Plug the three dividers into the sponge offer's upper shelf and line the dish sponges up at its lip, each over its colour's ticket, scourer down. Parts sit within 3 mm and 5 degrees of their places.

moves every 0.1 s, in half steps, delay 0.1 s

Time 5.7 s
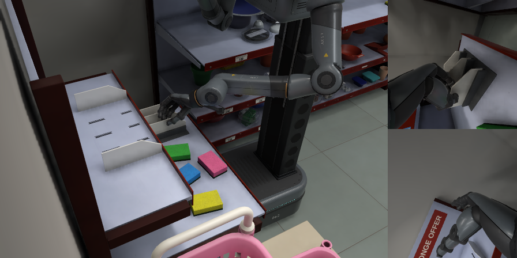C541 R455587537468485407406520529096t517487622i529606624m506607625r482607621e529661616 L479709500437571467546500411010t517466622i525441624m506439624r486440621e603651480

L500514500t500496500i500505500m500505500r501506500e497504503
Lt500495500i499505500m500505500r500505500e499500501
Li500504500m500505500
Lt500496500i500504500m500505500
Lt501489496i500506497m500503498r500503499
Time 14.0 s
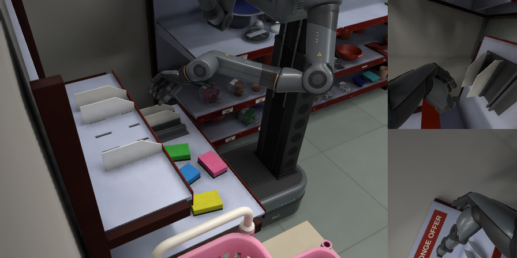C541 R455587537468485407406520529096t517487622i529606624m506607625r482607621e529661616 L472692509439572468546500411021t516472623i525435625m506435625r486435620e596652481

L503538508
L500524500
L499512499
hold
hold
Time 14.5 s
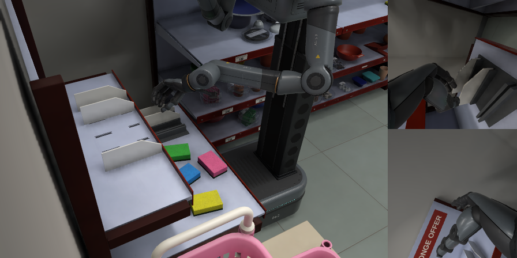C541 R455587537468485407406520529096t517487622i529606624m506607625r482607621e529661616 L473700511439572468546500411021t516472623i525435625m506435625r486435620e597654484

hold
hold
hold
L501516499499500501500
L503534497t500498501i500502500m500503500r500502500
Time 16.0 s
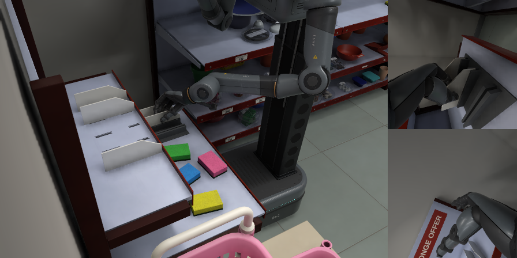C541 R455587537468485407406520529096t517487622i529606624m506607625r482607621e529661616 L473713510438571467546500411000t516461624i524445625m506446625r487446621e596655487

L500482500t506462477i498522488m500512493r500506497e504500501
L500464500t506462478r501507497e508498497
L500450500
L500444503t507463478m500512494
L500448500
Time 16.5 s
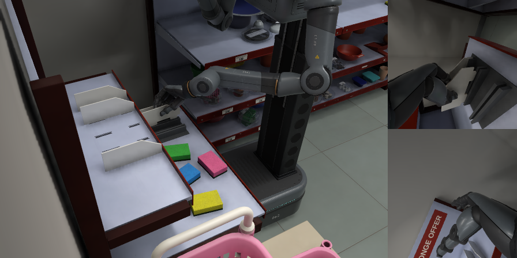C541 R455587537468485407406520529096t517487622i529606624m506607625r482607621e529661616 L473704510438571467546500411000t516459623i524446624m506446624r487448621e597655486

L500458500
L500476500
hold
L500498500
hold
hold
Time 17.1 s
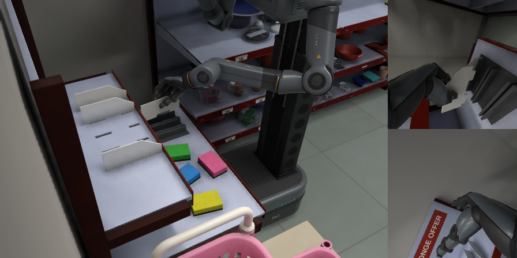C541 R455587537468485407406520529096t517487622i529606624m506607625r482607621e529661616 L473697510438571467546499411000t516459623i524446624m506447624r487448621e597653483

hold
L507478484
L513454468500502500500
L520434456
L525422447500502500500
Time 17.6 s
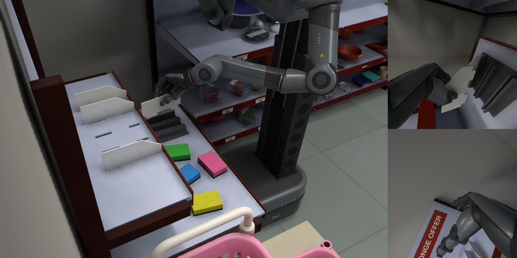C541 R455587537468485407406520529096t517487622i529606624m506607625r482607621e529661616 L475691506438571468546499411000t516459623i524446624m506447624r487448621e599651479

L525414444499502501500t507464479i498523488m500511494r501507497e525446441
L524412443e525442444
L522414441499502499500e522434444
L519416439e520426444
L512418435499502499500e516422449
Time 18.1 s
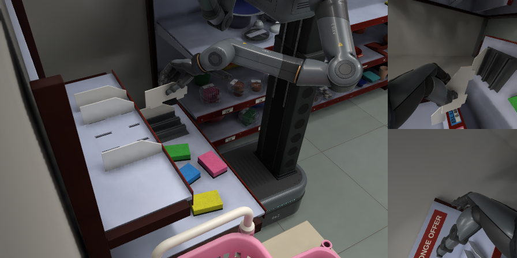C541 R455587537468485407406520529096t517487622i529606624m506607625r482607621e529661616 L481668490437571468544499410000t517459623i524446624m506447624r487449621e605635463

L502422431497504500500e507420455
L489426424e496422460
L475436419500502500500e484440471
L459450418499502499500
L445466418499504499500
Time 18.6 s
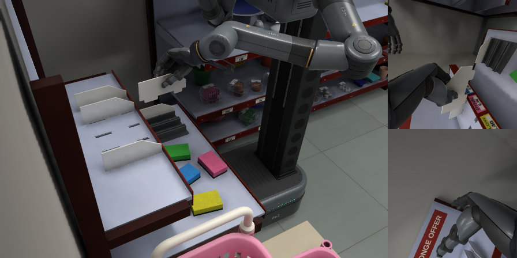C541 R455587537468485407406520529096t517487622i529606624m506607625r482607621e529661616 L479648470436571469542497409000t517459623i524446624m506447624r487449621e606616452

L433484423
L424498429499502499500
L419508434
L419516443497502500500
L425522454
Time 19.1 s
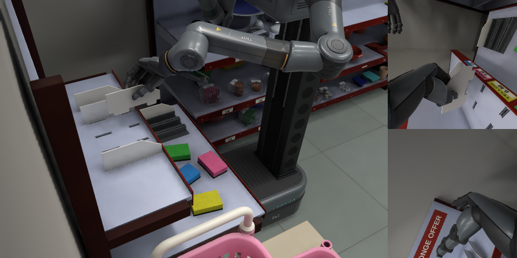C541 R455587537468485407406520529096t517487622i529606624m506607625r482607621e529661616 L457647448436571470539496408000t517459623i524446624m506447624r487449621e582615451

L437524465
L464530480
L490536493
L503530500
L504518501500500500500
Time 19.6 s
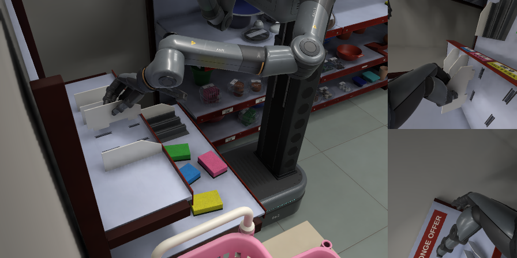C541 R455587537468485407406520529096t517487622i529606624m506607625r482607621e529661616 L448654443436571469539495408000t517459623i524446624m506447624r487449621e572618454

L501510501
L499506501
hold
L500500500
hold
Lt506464479m500510495r501507496
L500500500
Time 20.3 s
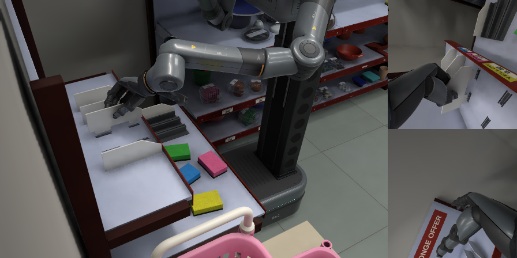C541 R455587537468485407406520529096t517487622i529606624m506607625r482607621e529661616 L448656443436571469539495408000t517459623i524446624m506447624r487449621e572619455

L500504500499504499500
L497510500498506496500
L497510500
L499508501
L501508501
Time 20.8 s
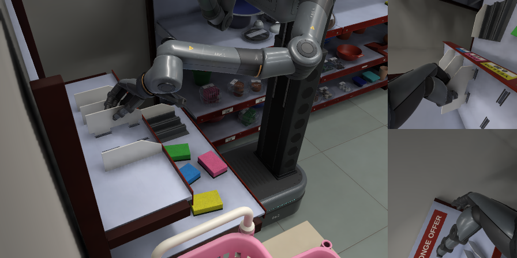C541 R455587537468485407406520529096t517487622i529606624m506607625r482607621e529661616 L448658443437572471536494407000t517459623i524445624m506447624r487450620e570619456

L501508501
L500508500
L500510500
hold
hold
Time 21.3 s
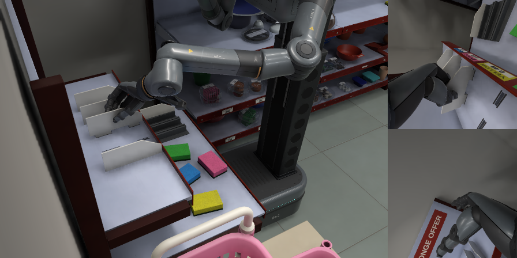C541 R455587537468485407406520529096t517487622i529606624m506607625r482607621e529661616 L448660443437572471536494407000t517459623i524446624m506447624r487449620e570620456

hold
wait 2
L500504500
L500508500t504472486i499518491m500507496r500505498
L500510500t501490497i499506498m500503499r500502499
L500508500t500501500i500499500m500499500r500499500
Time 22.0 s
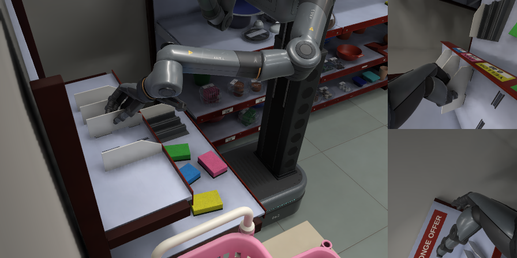C541 R455587537468485407406520529096t517487622i529606624m506607625r482607621e529661616 L448662443437572471536494407000t517459623i524445624m506447624r487449620e570620456

Lt500501500i500499500m500499500r500499500
Lt500501500i500498500m500498500r500498500
Lt500501500i500498500m500498500r500497500
L503500503t500505500i501495500m500494500r499492500
L519484509t500511500i501490500m500490500r499488500
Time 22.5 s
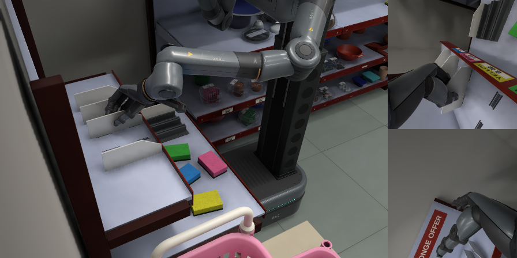C541 R455587537468485407406520529096t517487622i529606624m506607625r482607621e529661616 L448662443437572471536494407002t517462623i524443625m506445624r487447620e570620456

L536464517t500509500i501492500
L553448528i500496500
L563444541
L554468562e565484484
L541498582501498501500
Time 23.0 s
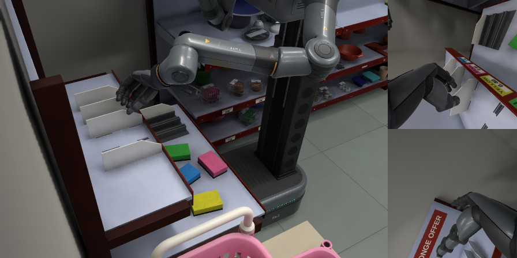C541 R455587537468485406406520529096t517487622i529606624m506607625r482607621e529661616 L459653450437571470536494407021t517472623i525434625m506435624r486435620e583618452

L528524593503496500500
L521536594503496500500r500499501
L517544593501496501500
L514548590501496501500
L507554589
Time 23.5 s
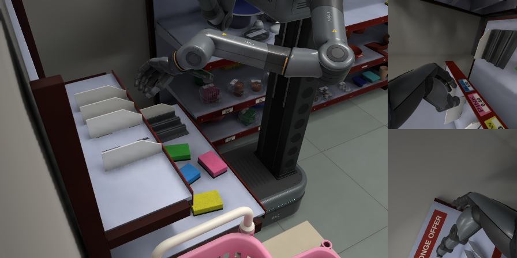C541 R455587537468485407406520529096t517487622i529606624m506607625r482607621e529661616 L467658473437572469540495408021t516472623i525435625m506435624r486434621e592622454

L502560585501498501500
L500562582503496503500
L500566582
L498568581501496501500
L498566578501496501500
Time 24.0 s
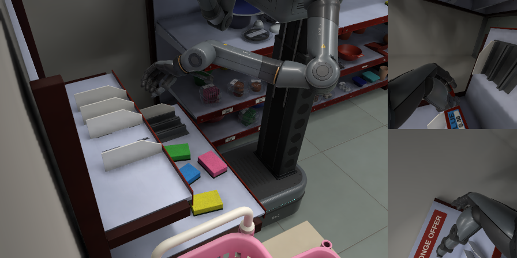C541 R455587537468485407406520529096t517487622i529606624m506607625r482607621e529661616 L468675497437571469542497409021t516472623i525435625m506435624r486434621e591639465

L499566579501496501500
L499566579501496501500e501556578
L499558571503496500500e501546572
L499548557e500532558
L500542533
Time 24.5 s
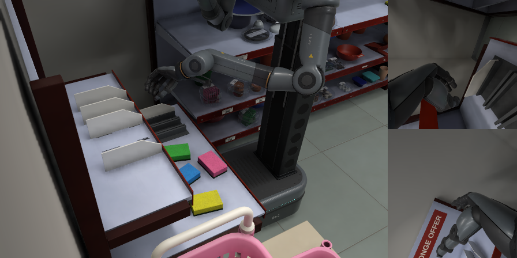C541 R455587537468485407406520529096t517487622i529606624m506607625r482607621e529661616 L467692518438572467546499411021t516472623i525435625m506435624r486434621e590654484

L502536510
L501522499
L500512497
hold
hold
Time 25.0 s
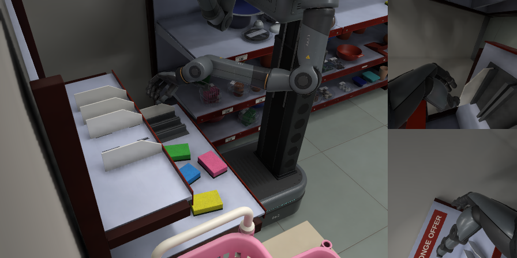C541 R455587537468485407406520529096t517487622i529606624m506607625r482607621e529661616 L467700522438572468546500411021t516472623i525435625m506435624r486434621e590657490

hold
hold
L501518499500500503500
L503538497t500497500i500503500m500502500r500504500
L501548499t500495500i500505500m500505500r501506500
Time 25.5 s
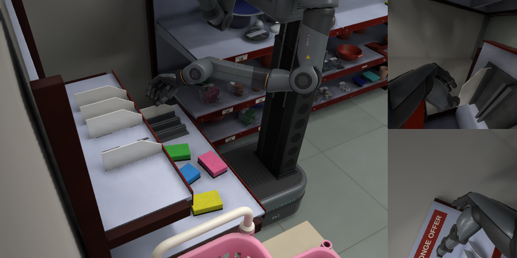C541 R455587537468485407406520529096t517487622i529606624m506607625r482607621e529661616 L467703521438571468546500411021t516472623i525435625m506435624r486434621e590657490

L500546500r501506499
L500540500t500496500i500505500m500505500r501506499
L500530500t500496500i500505500m500505500r501506500
L500514500t500496500i500505500m500505500
Lt500496500i499505500m500505500r500505500
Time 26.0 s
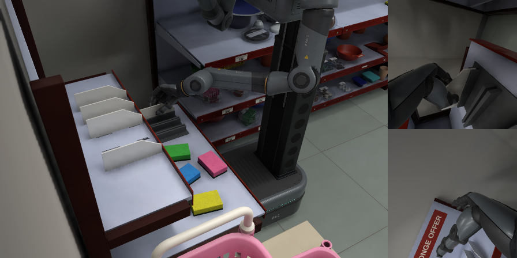C541 R455587537468485407406520529096t517487622i529606624m506607625r482607621e529661616 L467713521437571468546500411007t517466624i524442625m506442625r487443621e590658493

Lt500496500i499505500m500505500r500504500
Lt500496500i500505500m500505500
L500500500t500499500i500502500m500501500r500501500
L500498500t502485494i499509496m500504497r500503498
L501484499t504470485i499517491m500508495r500506498
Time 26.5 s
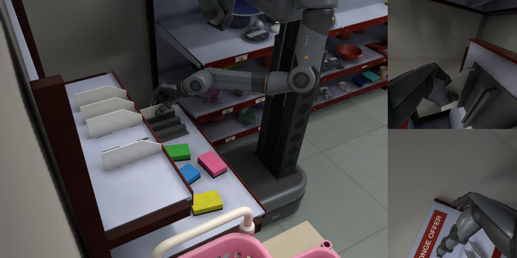C541 R455587537468485407406520529096t517487622i529606624m506607625r482607621e529661616 L467713522437571468546500411000t517462624i524447625m506446625r487447621e590658493

L500464497t506461477i498523487m500511493r501507497
L500450500r500506497
L500444500i498523488m500511494r501507497
L500448500t507463479r500506497
L500458500r500505498
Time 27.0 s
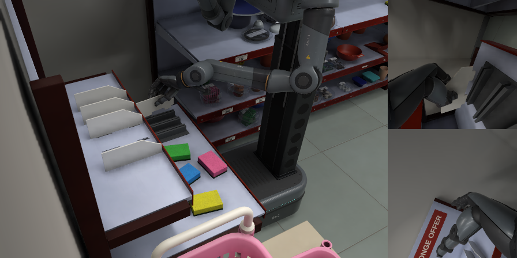C541 R455587537468485407406520529096t517487622i529606624m506607625r482607621e529661616 L467702521437571468546500411000t516460622i524446625m506447624r487449621e590657490

L499476501
hold
L500500500
hold
L503496497
L509482481500500497500
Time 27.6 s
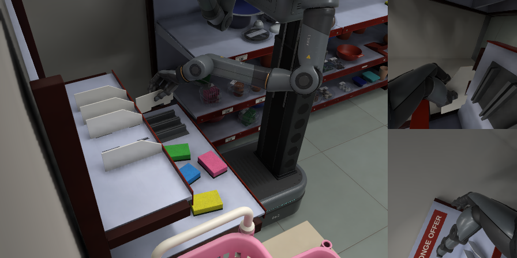C541 R455587537468485407406520529096t517487622i529606624m506607625r482607621e529661616 L467697521437571468546500411000t517460623i524446625m506447624r487449621e590656488

L517466464501500496500
L525448444503502494500e520466441
L531436433504502493500e522454430
L533430427504504493500e523442423
L533432427504504493500
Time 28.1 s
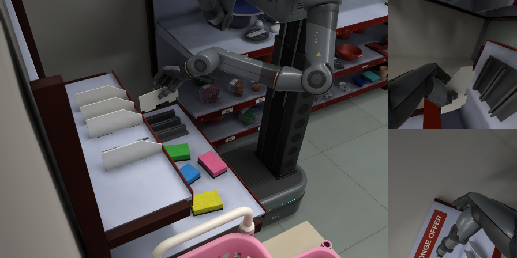C541 R455587537468485407406520529096t517487622i529606624m506607625r482607621e529661616 L473685508441575470545500411000t517460623i524446625m506447624r487449621e594649476

L532430426504502490500
L532430428504502490500
L532430426504502493500
L533430424504502493500
L529430423503504491500e527418460
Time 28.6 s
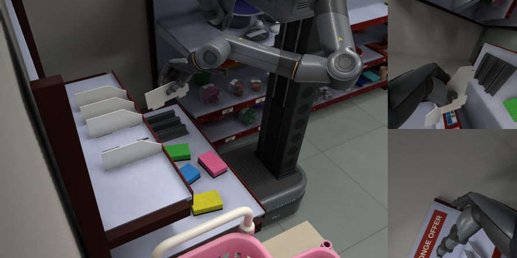C541 R455587537468485407406520529096t517487622i529606624m506607625r482607621e529661616 L482667489445580474543500410000t517460623i524446625m506447624r487449621e602629458

L526432420503504491500
L517438417503502494500
L506442412501502496500i498525487
L493448408500504497500
L482456406500504500500
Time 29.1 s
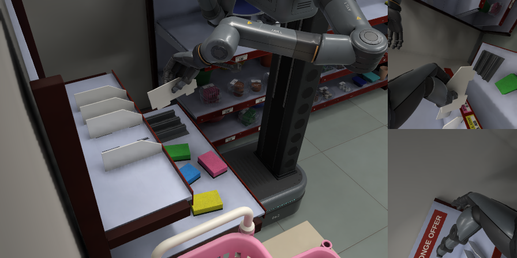C541 R455587537468485407406520529096t517487622i529606624m506607625r482607621e529661616 L487650466449583477540499408000t517460623i524446625m506447624r487449621e607610450

L466470408499502504500
L452482411496502507500
L441496417493504507500
L433506423493504510500
L426516433492502512500
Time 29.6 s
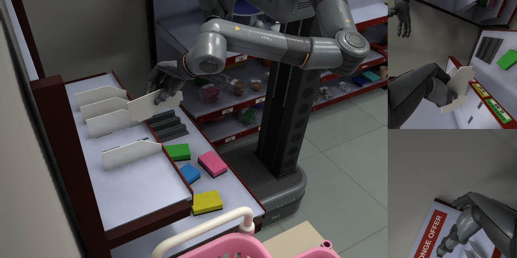C541 R455587537468485407406520529096t517487622i529606624m506607625r482607621e529661616 L475645442444580477536499407000t517460623i524446625m506447624r487449621e596611449

L423522441490500513500
L429524453492500512500
L442524462493500510500
L465530478496500507500
L490534493497500503500
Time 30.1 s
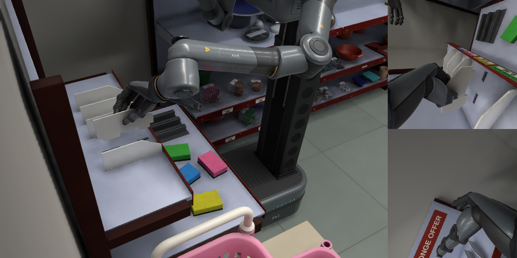C541 R455587537468485407406520529096t517487622i529606624m506607625r482607621e529661616 L456652428436572474535497406000t517460623i524446625m506447624r487449621e573616454

L501528499
L503518500
L501510501
L500506500
hold
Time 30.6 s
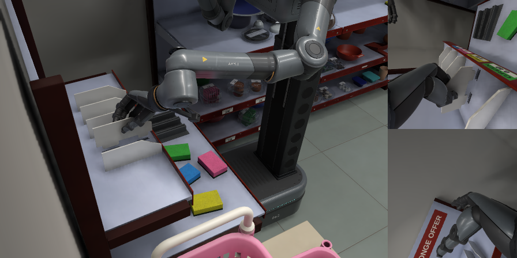C541 R455587537468485407406520529096t517487622i529606624m506607625r482607621e529661616 L457656428435571473535497406000t517460623i524446625m506447624r487449621e573618454

hold
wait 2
L499504501
L499510501501500499500
L499512501
L499508501
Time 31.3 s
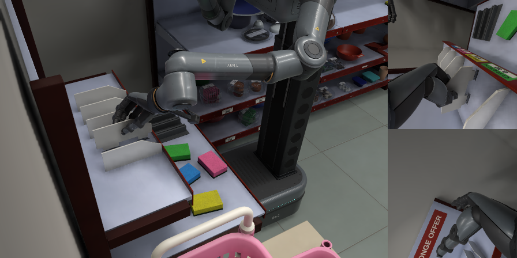C541 R455587537468485407406520529096t517487622i529606624m506607625r482607621e529661616 L456658428436572474535497406000t517460623i524446625m506447624r487449621e572619455

L500508500
L500508500
L501508501
L501508501
L500506500
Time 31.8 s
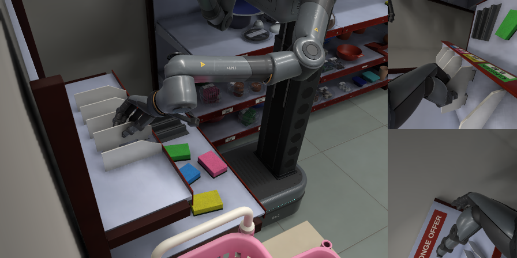C541 R455587537468485407406520529096t517487622i529606624m506607625r482607621e529661616 L456660428436572474535497406000t517460623i524446625m506447624r487449621e572619455

Lt506464480i498525486m500510495
hold
hold
hold
L500502500
L500508500t505472486i498519490m500507496r500504498
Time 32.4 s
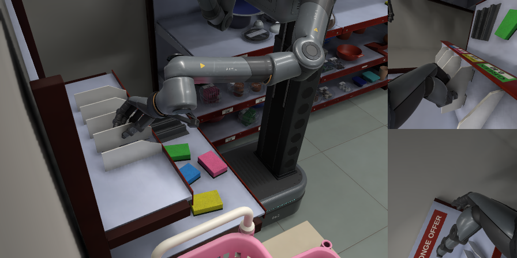C541 R455587537468485407406520529096t517487622i529606624m506607625r482607621e529661616 L456661428436572474535497406000t517460623i524446625m506447624r487449621e572620455

L500510500t501490497i499507498m500503499r500501499
L500508500t500501500i500499500m500499500r500499500
L501504501t500501500i500499500r500498500
Lt500501500i500498500m500498500r500498500
Lt500501500i500498500m500498500r500497500
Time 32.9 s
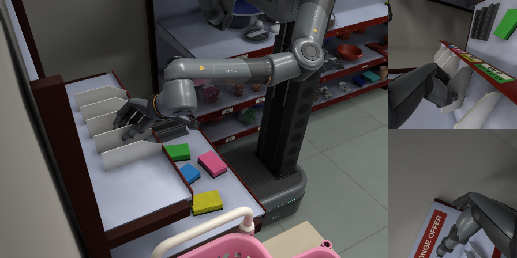C541 R455587537468485407406520529096t517487622i529606624m506607625r482607621e529661616 L456662428436572474535497406001t516462623i524444625m506446624r487447621e572620456

L503498500t500505500i501494500m500494500r499493500
L519482509t500511500i501490499m500490500r499488500e529492486
L539460520t500503500i500498499m500497500r500496500
L560442529500498500500t500505500i500496500m500495500r499494500
L572438538503494500500t500508500i501493500m500492500r499492500
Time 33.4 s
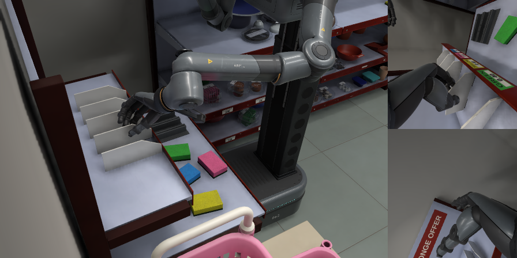C541 R454587537468485407406520529096t517487622i529606624m506607625r482607621e529661616 L462657431436572473535497407015t516469623i525437624m506438624r486438621e578619453

L566462538506482500500t500514500i501486500m500485500r499486500
L553492534506468500500t500518500i502483500m500483500r499485500
L543510530508464500500t500518500i502482500m500482500r498483500
L539514529508464500500t500519500i502482500m500482500r498483501
L538514527508462500500t500519500i502483500m500482500r498481500
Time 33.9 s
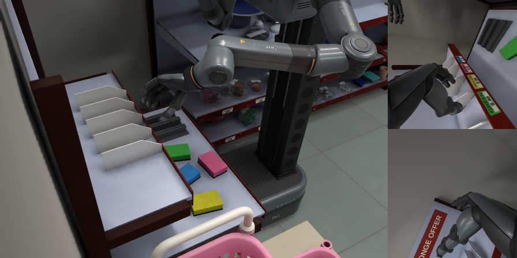C541 R455587537468485406406520529096t517487622i529606624m506607625r482607621e529661616 L478652440444574462557501418057t516490623i527417625m506417624r484418621e602615451

L538514527508462500500t501518499i502483500m500482500r498481500
L536516529508464500500t501514498i501486499m500485500r499484499
L532520527508464500500
L529526527508462500500t500504499
L525530529506460500500r500499500
